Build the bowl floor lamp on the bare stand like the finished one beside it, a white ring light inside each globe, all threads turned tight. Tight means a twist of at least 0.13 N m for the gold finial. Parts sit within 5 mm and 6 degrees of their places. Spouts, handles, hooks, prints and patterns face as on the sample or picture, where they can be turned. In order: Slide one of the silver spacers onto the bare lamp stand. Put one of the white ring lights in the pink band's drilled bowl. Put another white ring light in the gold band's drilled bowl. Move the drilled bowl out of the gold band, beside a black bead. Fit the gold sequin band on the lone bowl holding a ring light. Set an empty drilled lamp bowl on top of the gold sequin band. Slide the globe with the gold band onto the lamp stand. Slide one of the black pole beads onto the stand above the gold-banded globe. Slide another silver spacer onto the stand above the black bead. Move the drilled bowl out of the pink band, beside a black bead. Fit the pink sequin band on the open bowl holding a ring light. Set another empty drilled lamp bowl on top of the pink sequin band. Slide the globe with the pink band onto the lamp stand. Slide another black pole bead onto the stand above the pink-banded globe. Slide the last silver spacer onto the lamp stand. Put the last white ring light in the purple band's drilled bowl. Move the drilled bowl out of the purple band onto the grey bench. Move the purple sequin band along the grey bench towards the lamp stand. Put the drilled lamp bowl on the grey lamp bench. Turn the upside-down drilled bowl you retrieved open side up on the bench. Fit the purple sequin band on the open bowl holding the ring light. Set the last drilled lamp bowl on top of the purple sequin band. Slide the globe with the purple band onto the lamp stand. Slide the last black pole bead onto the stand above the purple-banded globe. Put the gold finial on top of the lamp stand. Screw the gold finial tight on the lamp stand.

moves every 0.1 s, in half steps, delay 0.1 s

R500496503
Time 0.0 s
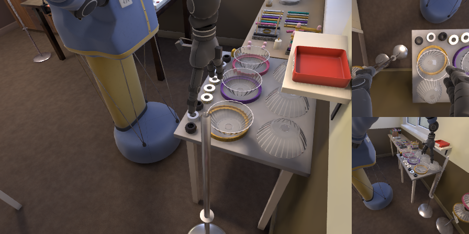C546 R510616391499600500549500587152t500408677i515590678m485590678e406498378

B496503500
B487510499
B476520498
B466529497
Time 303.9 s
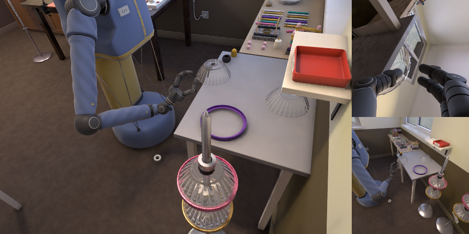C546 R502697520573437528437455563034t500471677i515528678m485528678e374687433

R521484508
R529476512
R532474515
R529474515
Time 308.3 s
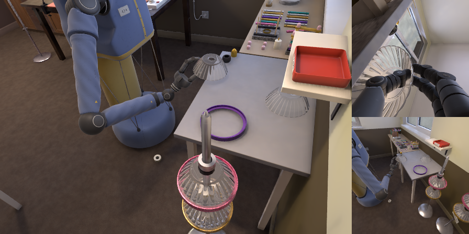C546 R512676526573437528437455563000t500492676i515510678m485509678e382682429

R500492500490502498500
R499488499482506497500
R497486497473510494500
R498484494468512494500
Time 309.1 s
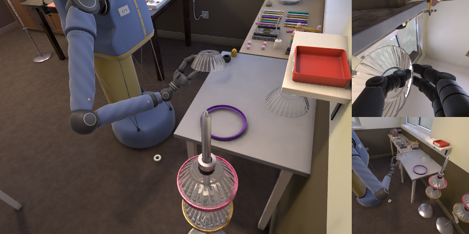C546 R511672524574445540444483581000t500492676i515510678m485509678e380670420

R496484490462508499500e483430459
R497486487462506499500
R498486486460504498500
R501486486459504499500
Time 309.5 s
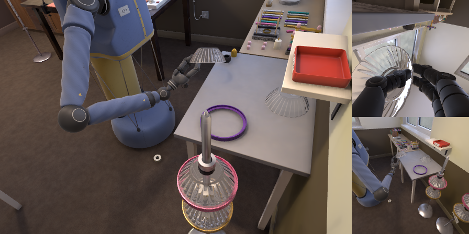C546 R511670521576457549448507585000t500492676i515510678m485509678e377656411

R501486486460502500500
R502488485462500499500
R502488485460500498500
R507490483460500498500
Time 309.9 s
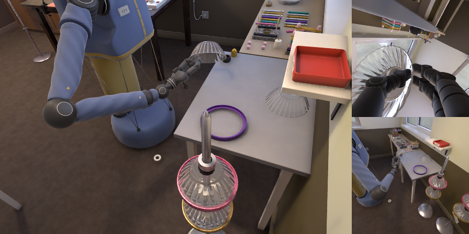C546 R511668518576472558450532581000t500492676i515510678m485509678e372642405

R507490483462498499500e483432478
R507490483460496500500
R508490482459496499500
R510490481460496498500
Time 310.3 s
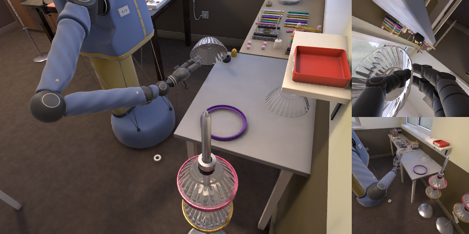C546 R512667514575489565450554567000t500492676i515510678m485510678e369628401

R511490482462494496500
R511490482462492496500
R514492482462492496500
R514492482462492496500t500526485i500478489
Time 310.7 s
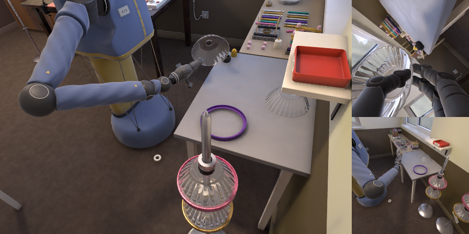C546 R515666510572505569449572547000t500492676i515510678m485510678e367617399

R513492481462492496500e506454495
R513492481462492493500e507452493
R514492482462492493500e509458495
R514492482462490493500
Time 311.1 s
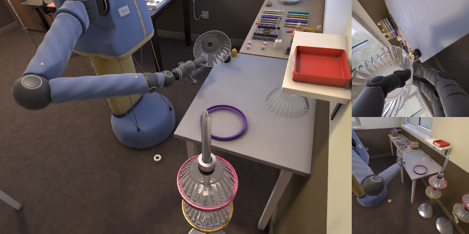C546 R518666506569521570451584523000t500492676i515510677m485510678e368608397

R514492482462490493500
R514494482464490492500
R512494484462490491500
R512492484464490489500
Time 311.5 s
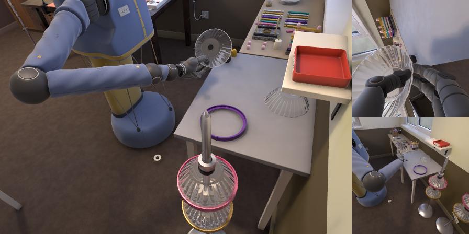C546 R520665501565535567456590496000t500492676i515510677m485510678e371601396

R512492487464490489500
R512494487464490489500
R512494487465490488500e517466498
R511492485465490488500e514472501
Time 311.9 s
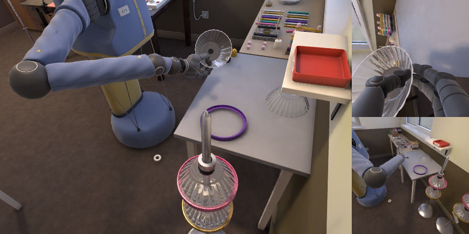C546 R523665497564547561465588469000t500492676i515510677m485510678e374595396

R508494488465490488500e510476499
R508496491464490486500
R508496491466490485500
R508496491466490485500
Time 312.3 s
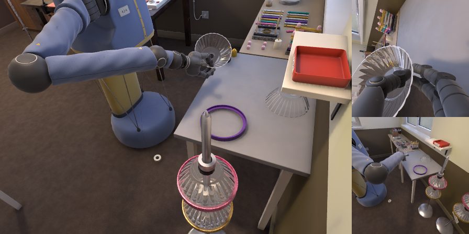C546 R525665494565555553477580445000t500492676i515510677m485510678e378589396

R506496492466490485500
R503498495466490485500
R503498497467492484500
R501500499470492484500
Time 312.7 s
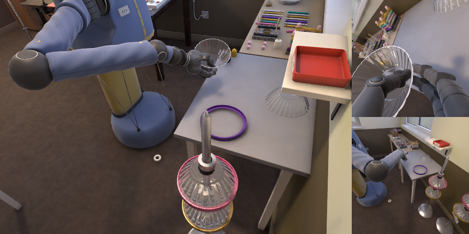C546 R526665492568559544490566425000t500492676i515510677m485510678e380586396

R500500500473492484500
R500500503481494490500
R498498504489498494500e497496500
R500498503495500497500
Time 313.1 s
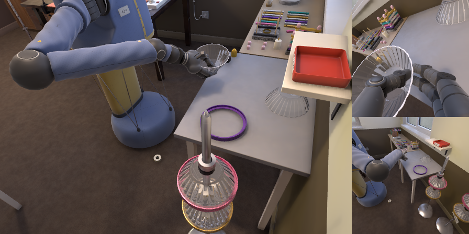C546 R527665491571560537500552415000t500492676i515510677m485510678e381586396

hold
hold
R500500503499500501500
R503504503494500502500
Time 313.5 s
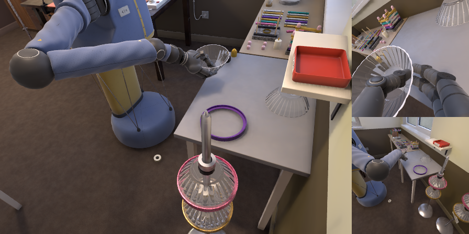C546 R527665491572559536500551414000t500492676i515510677m485510678e381585396

R505512503490500504500
R510518502487500506500
R508518501487500506500
R507516502488500505500
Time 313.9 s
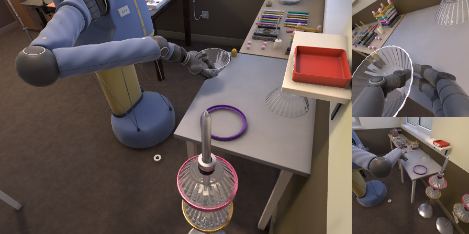C546 R528669491570564531499544410000t500492676i515510677m485510678e386584397

R501520501
R500524503
R499522501
R500514503t500520489i500483492m500482491
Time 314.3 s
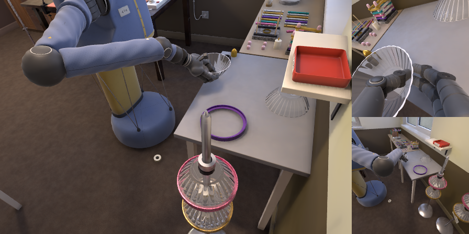C546 R529674491569567529498541409000t500492676i515510677m485510678e390585397

R500506503t500507497i500494498m500494498
Rt500499500i500501500m500501500
Rt500498500i500502500m500502500
Rt500497500i500503500m500503500
Rt500496500i500504500m500504500
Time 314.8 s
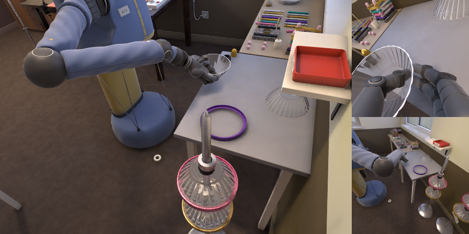C546 R529676491569566529499541409000t500490676i515512678m485511678e391586397

Rt500486500i500512500m500512500
Rt500481500i500512500m500513500
hold
Rt500494500m500505500
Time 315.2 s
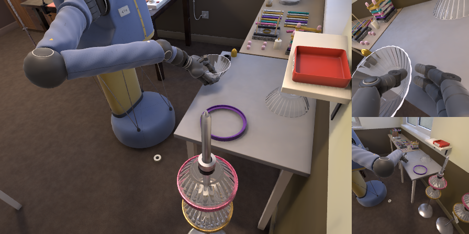C546 R529676491569566529498541409020t500478676i515521678m485521678e391586397

Rt500501500
hold
hold
hold
R492488499
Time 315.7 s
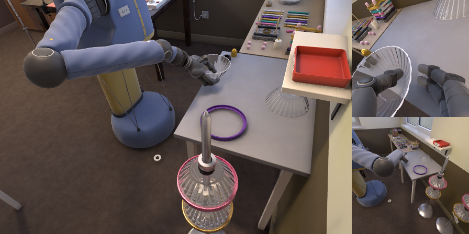C546 R529676491569566529498541409030t500473676i515525678m485525678e391586397

R483476496
R475464493e460480498
R469456490
R465452488
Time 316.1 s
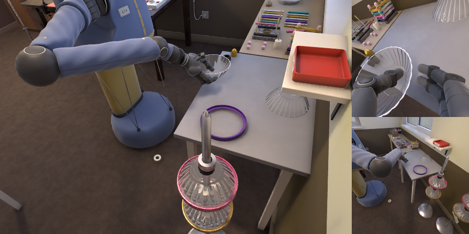C546 R525671489569566529498541409030t500473676i515525678m485525678e386584397

R465454488499500501500
R470462487498504504500
R471474485498508510500
R472480477499516517500
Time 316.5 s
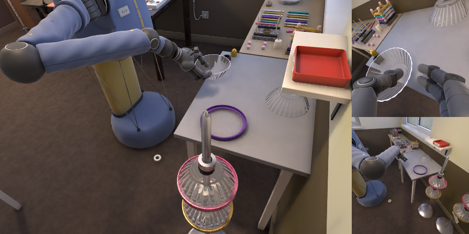C546 R518662486569568527496540409030t500473676i515525678m485525678e377580397

R469482471499520523500t500496500i500504500m500504500
R470486475499520523500t500487500i500513500m500513500e511454506
R474492483496518520500t500481500i500519500m500519500
R477496489497516518500t500485500i500515500
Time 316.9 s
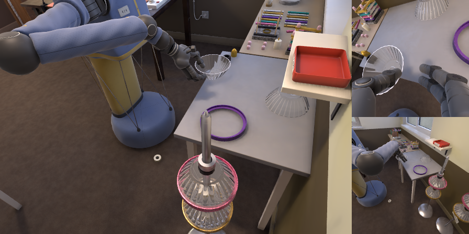C546 R511660480561577518478538410044t500466676i515532678m485532678e376572397

R478498490497514518500
R476500494499514517500
R476504497499514517500m500501500
R474508501497514518500
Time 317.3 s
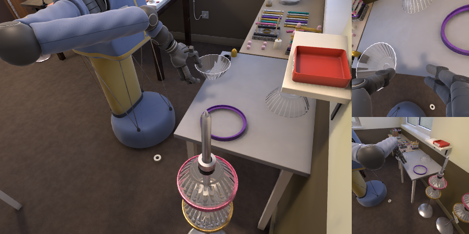C546 R506660477553584511465534413067t500454676i515544678m485544678e380566399

R476508503497514518500
R476508503499514517500
R474508504499512517500
R474508504499512517500
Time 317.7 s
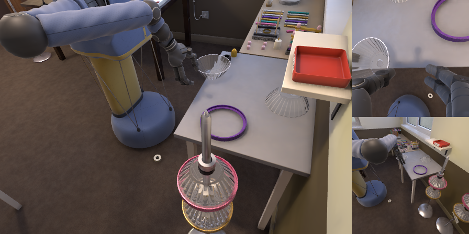C546 R501663477543590506452528417067t500454676i515544678m485544678e387561400

R476508503499512517500
R476508503500512518500
R474508501500512518500e524478509
R476508503500512518500e526482509
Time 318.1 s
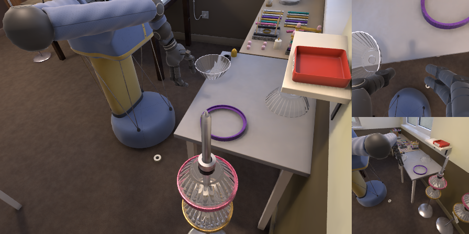C546 R495665477532595503442522422067t500454676i515544678m485544678e393557402

R473510503500512518500e525488507
R463522503501516523500
R452536503503520527500
R445558504504520529500
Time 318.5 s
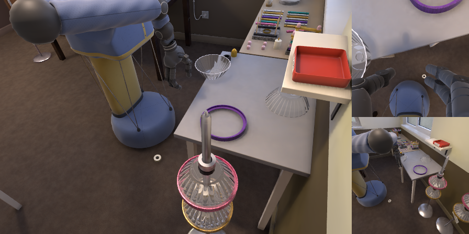C546 R489668477521598501433515427067t500454676i515544678m485544678e399554403

R444576506503518524500e529534496
R448590508500516516500e523546493
R454596511499512508500e513556488
R457600511501510504500e505568488
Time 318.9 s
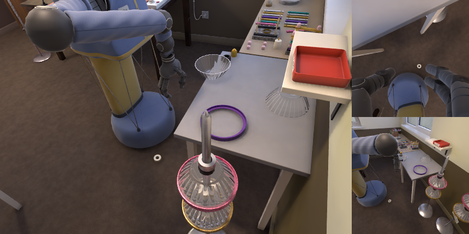C546 R476687478503600501421504439068t500454676i515544678m485544678e405560403

R461600510499510501500e504572486
R461602510499510501500e508574491
R462600512500510500500e505572493
R462600512499510499500
